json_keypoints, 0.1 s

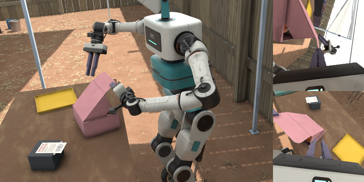R 467 -145 1021, 42 35 -84, 65 -76 0, 22. L 402 87 1026, 8 -100 0, 45 3 89, 2. Base. Camera 706 1440 1633, -27 -86 -42, -94 34 -9
{"right": {"points": [417.2, -187.7, 1121.2, 453.4, -129.2, 1020.6, 480.6, -161.2, 1020.6]}, "left": {"points": [392.2, 207.0, 1026.5, 406.7, 87.7, 1035.9, 397.0, 87.0, 1016.5]}, "base": [0.0, 0.0, 0.000]}

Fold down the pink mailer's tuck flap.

{"right": {"points": [428.5, -183.1, 1125.3, 452.1, -121.4, 1023.0, 484.2, -148.5, 1022.7]}, "left": {"points": [385.5, 206.4, 1013.0, 398.1, 87.1, 1022.7, 392.2, 86.6, 1003.5]}}
